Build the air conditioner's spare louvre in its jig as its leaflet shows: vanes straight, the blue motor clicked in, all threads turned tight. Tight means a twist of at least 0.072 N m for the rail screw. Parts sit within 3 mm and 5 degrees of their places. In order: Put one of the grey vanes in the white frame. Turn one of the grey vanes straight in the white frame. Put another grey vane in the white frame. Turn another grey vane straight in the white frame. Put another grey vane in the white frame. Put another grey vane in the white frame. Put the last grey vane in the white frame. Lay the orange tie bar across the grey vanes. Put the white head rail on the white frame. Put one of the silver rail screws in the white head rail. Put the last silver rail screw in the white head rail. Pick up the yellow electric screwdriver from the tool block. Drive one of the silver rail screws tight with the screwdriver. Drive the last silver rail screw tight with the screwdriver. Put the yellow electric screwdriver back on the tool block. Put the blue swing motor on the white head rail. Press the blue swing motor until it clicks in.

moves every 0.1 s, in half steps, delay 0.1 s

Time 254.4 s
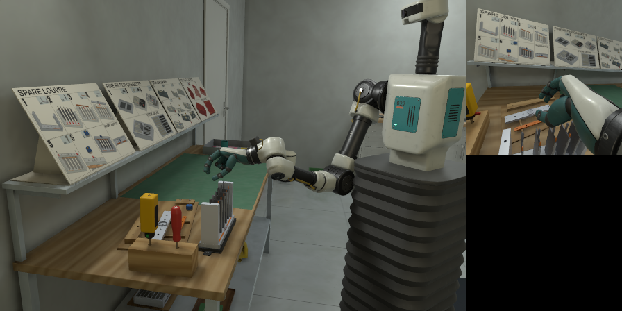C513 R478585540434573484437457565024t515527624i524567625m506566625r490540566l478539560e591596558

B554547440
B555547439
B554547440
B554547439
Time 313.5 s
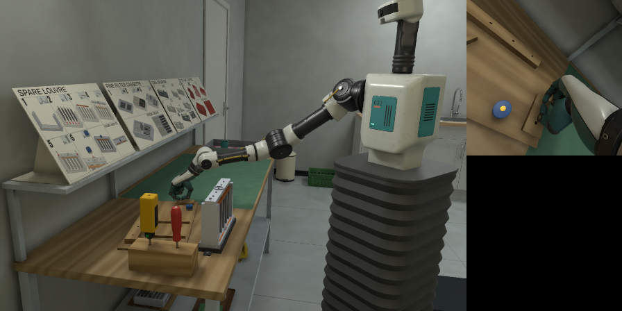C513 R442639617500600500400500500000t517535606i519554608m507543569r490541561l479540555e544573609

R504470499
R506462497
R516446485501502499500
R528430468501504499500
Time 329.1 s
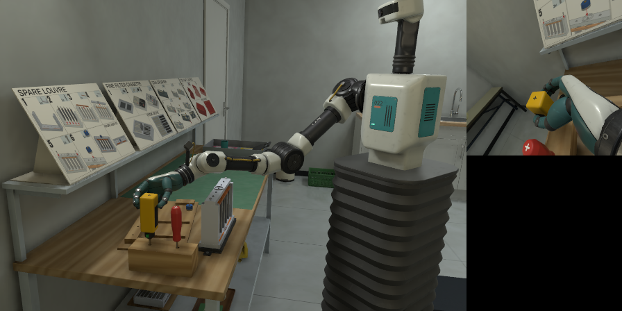C513 R438595493488544411401500513049t515515624i523580626m506579625r491540566l478539559e545574560

Rt500504500i500495500m500495500
Rt500503500i500494500m500495500
Rt500504500i500494500m500495500
Rt500499500i500494500m500501500
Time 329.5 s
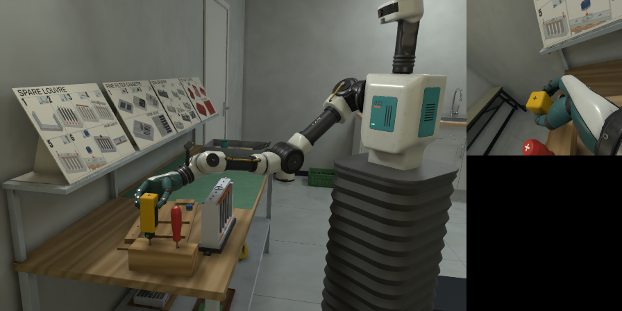C513 R438595494488544411401500513040t515518624i523574626m506574625r491540566l478539559e545574560

Rt501514497i500493498m500494498r500501499l501500499
Rt502529492i499486496m500487495r500500497l501500497
Rt504541485i498481494m499480493
Rt504539486i498480494r499500497
Rt504539485i498479494m499480493r499500497l500500498
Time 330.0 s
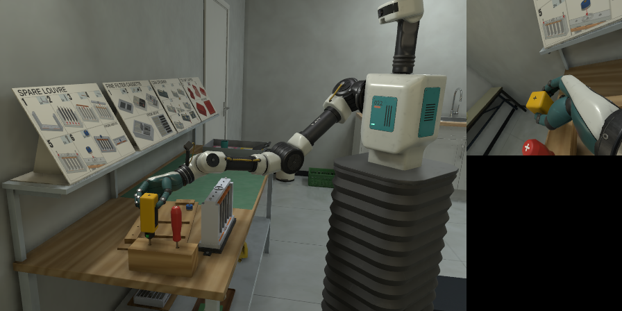C513 R438595493488544411401500513036t515521624i524572625m506572625r490540563l479539556e545574560

Rl500500498
Rr500500497l501501498
Rr500501497l501501498
Rl502498503
Rl502498503
Rl502498503
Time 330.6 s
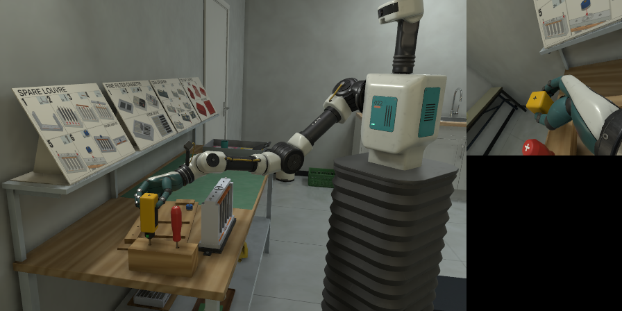C513 R438595493488544411401500513036t515521624i524572625m506572625r490540559l480539555e545574560

Rl502498503
hold
Rl502498503
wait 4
R503482500
R503464500
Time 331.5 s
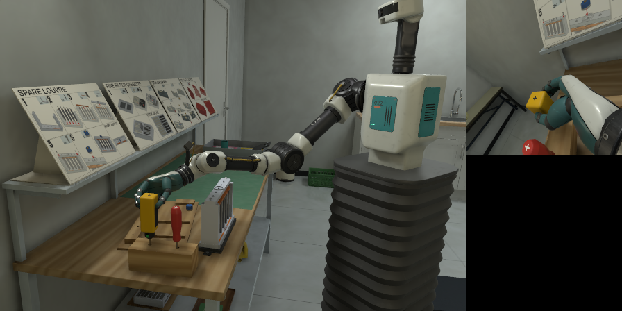C513 R438595493488544411401500513036t515521624i524572625m506572625r490541559l481535560e545574560

R503436500
R504414499
R506406500
R508406503
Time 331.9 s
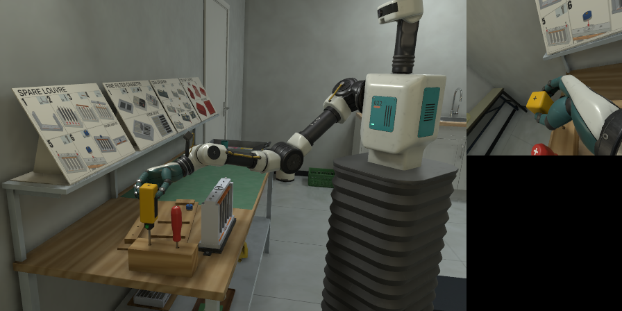C513 R438583493488544411401500513036t515521624i524572625m506572625r490541559l481535560e544574560

R531412521
R557416540499502501500
R576422554497502500500
R585422554497502500500
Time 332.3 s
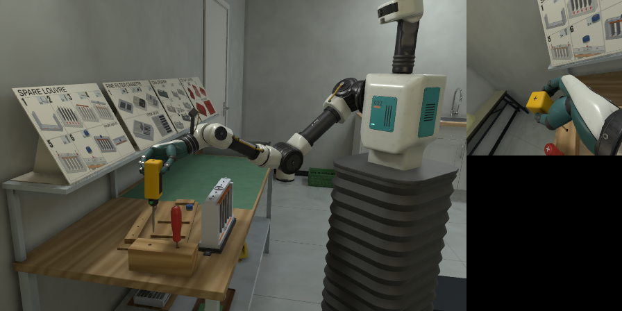C513 R443569497487544411401500514036t514521624i524572625m506572625r490541559l481535560e546576563

R586428553499502499500
R589430550497502500500
R588434549
R587436547497500500500
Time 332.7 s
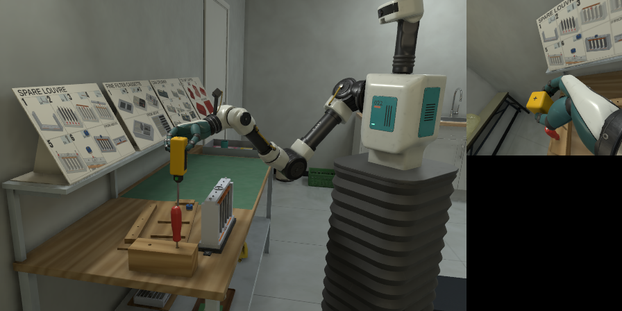C513 R462553510485542411401500517036t514521624i524572625m506572625r490541559l481535560e552585575

R577442543497502500500
R570448538
R554462528
R542474521500500500500
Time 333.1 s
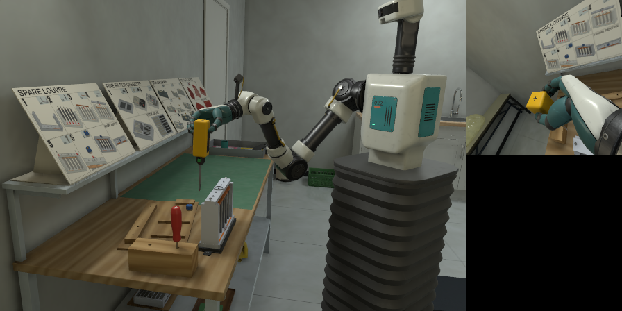C513 R475543518483541410402501519036t514521624i524572625m506572625r490541559l481535560e553586582

R522490509
R511500503
R504506499
hold
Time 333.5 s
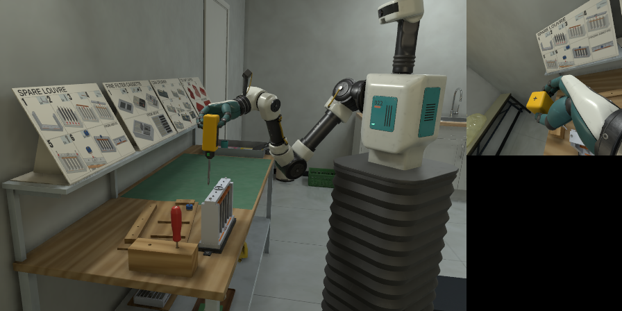C513 R480541521483541410402501519036t514521624i524572625m506572625r490541559l481535560e554587586

hold
hold
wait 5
R504512499500500497500
R506530500502498496500
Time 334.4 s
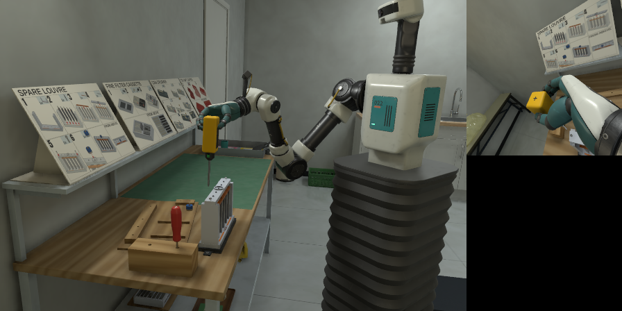C513 R480541521483541410402501519036t514521624i524572625m506572625r490541559l481535560e554587586

R506538500502498496500
R504528502
R503516500
R504508499
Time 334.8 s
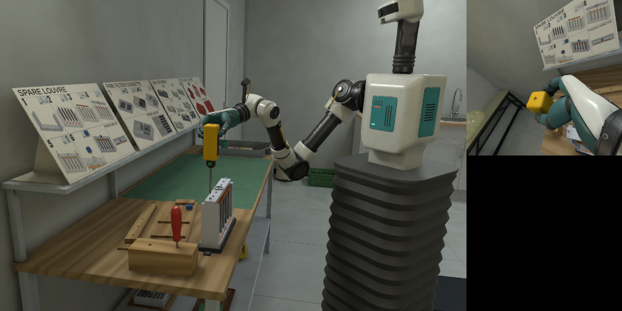C513 R481549521485542410402503518036t514521624i524572625m506572625r490541559l481535560e558589590

R503502497
hold
hold
hold
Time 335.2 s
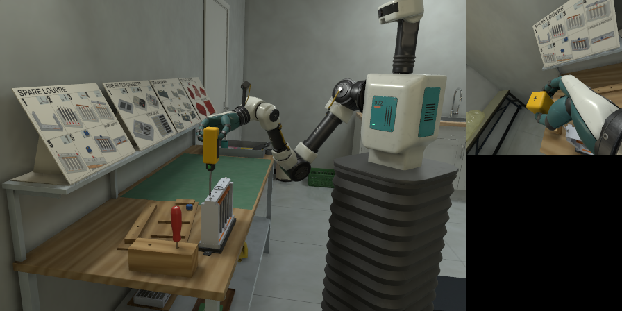C513 R480550521485542410402503518036t514521624i524572625m506572625r490541559l481535560e558590589

R506498500
R507500502
R507504502
R506504500
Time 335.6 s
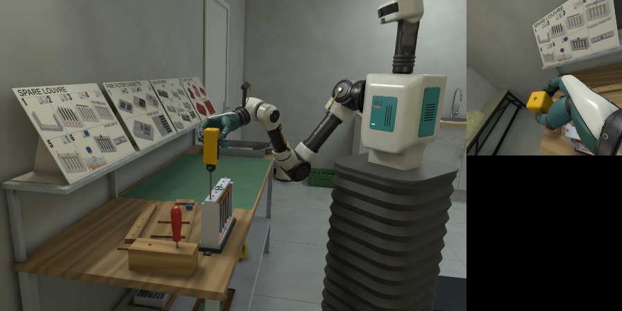C513 R481551521485542410402503518036t514521624i524572625m506572625r490541559l481535560e559590590

R504504499
R503504497
hold
R501504499
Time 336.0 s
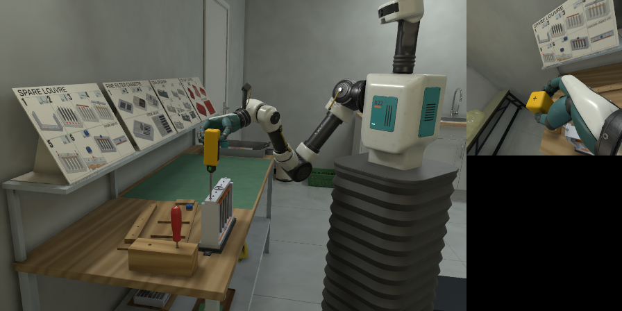C513 R481552521485541410402502518036t515521624i524571625m506572625r490541559l481535560e560591591

hold
hold
hold
hold
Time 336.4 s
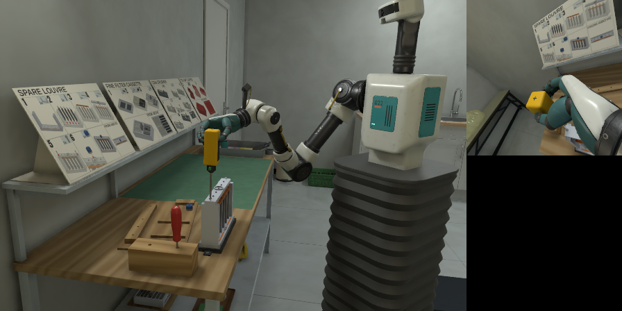C513 R481552521485541410402502518036t515521624i524572625m506572625r490541559l481535560e560591591

hold
hold
hold
hold
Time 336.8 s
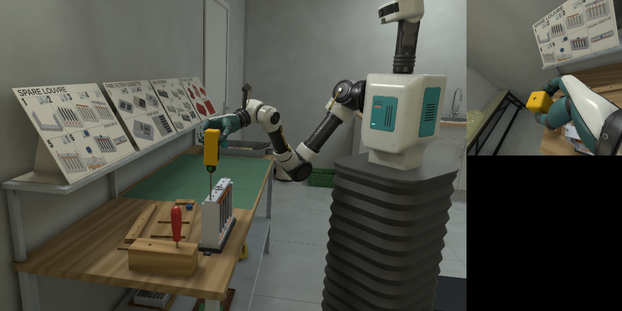C513 R481552521485541410402502518036t515521624i524572625m506572625r490541559l481535560e560591591

hold
hold
hold
hold
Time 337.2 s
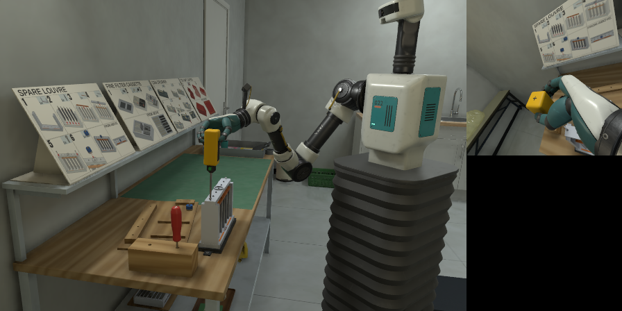C513 R481552521485541410402502518036t515521624i524572625m506572625r490541559l481535560e560591591

hold
R501504499
hold
hold
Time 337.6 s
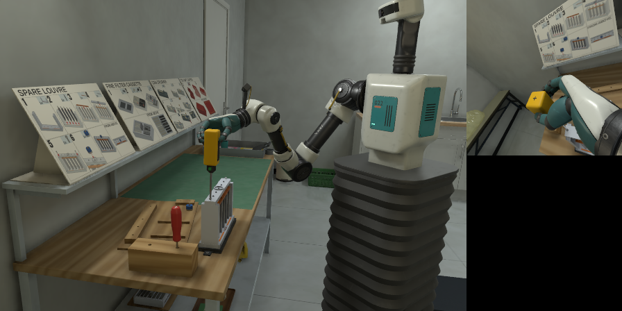C513 R481552521485541410402502518036t515521624i524572625m506572625r490541559l481535560e560591591

hold
hold
R503506497
hold
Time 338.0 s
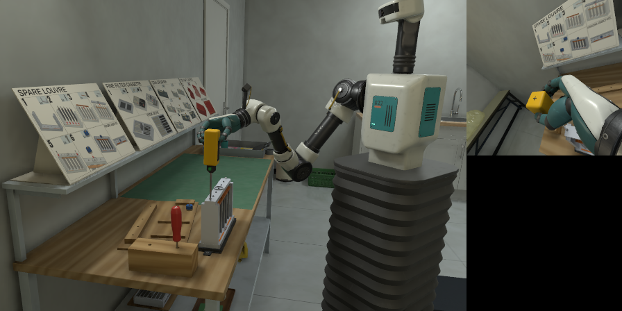C513 R481552521485541410402502518036t515521624i525572625m506572625r490541559l481535560e560591591

hold
hold
hold
hold
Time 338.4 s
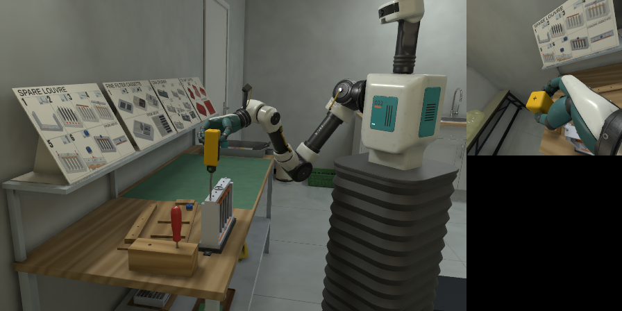C513 R481552521485541410402502518036t515521624i525571625m506572625r490541559l481535560e560591591

hold
hold
hold
hold
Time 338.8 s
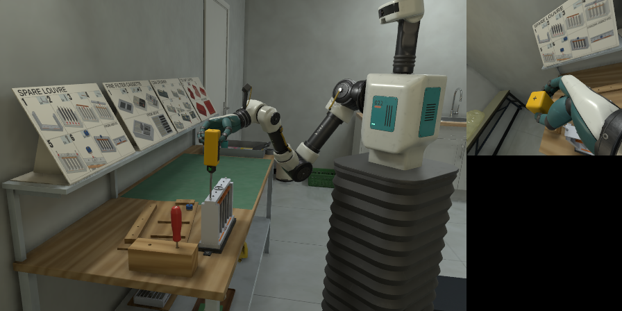C513 R481552521485541410402502518036t515521624i525571625m506572625r490541559l481535560e560591591

hold
hold
hold
hold
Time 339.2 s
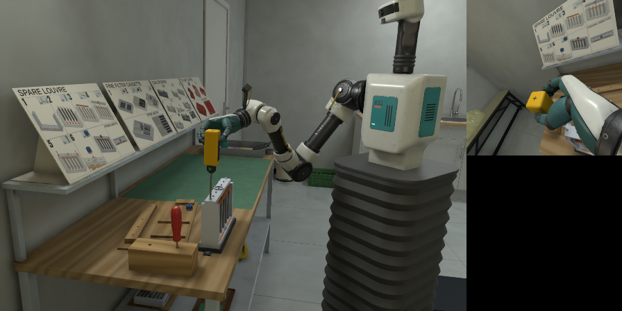C513 R481552521485541410402502518036t515521624i525571625m506572625r490541559l481535560e560591591

hold
hold
hold
hold
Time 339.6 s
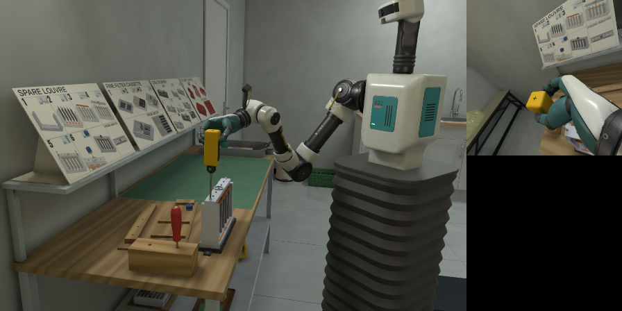C513 R481552521485541410402502518036t515521624i525571625m506572625r490541559l481535560e560591591

hold
hold
hold
R500506497
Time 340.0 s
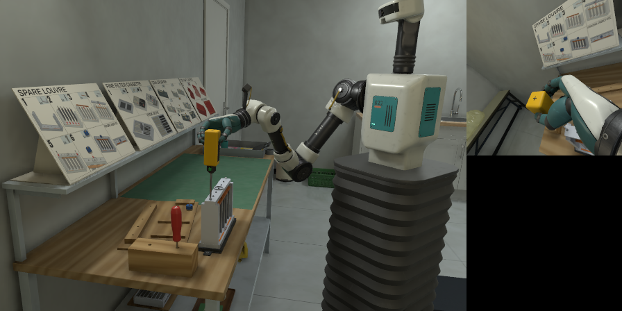C513 R481552521485541410402502518036t515521624i525571625m506572625r490541559l481535560e560591591

hold
hold
hold
hold
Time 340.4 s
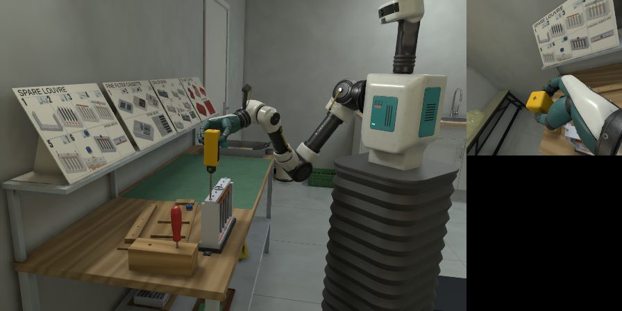C513 R481552521485541410402502518036t515521624i525572625m506572625r490541559l481535560e560591591

hold
hold
hold
hold
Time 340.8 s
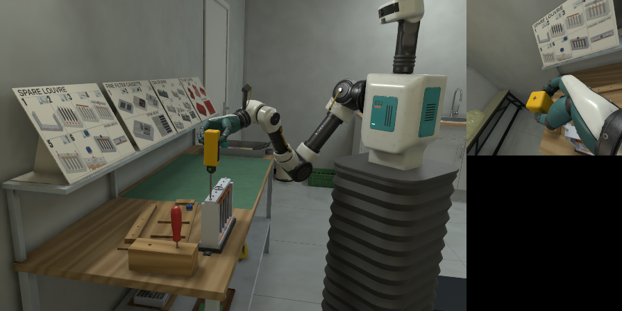C513 R481552521485541410402502518036t515521624i525572625m506572625r490541559l481535560e560591591

hold
hold
hold
hold
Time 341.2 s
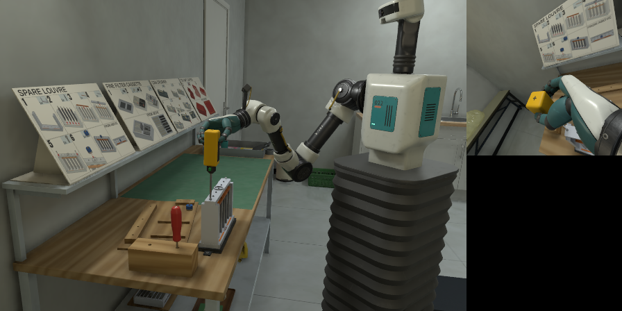C513 R481552521485541410402502518036t515521624i525572625m506572625r490541559l481535560e560591591

hold
hold
hold
R501506499
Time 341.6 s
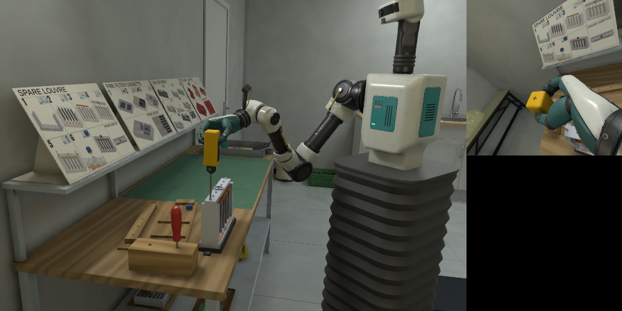C513 R481552521485541410402502518036t515521624i525572625m506572625r490541559l481535560e560591591

hold
hold
hold
hold
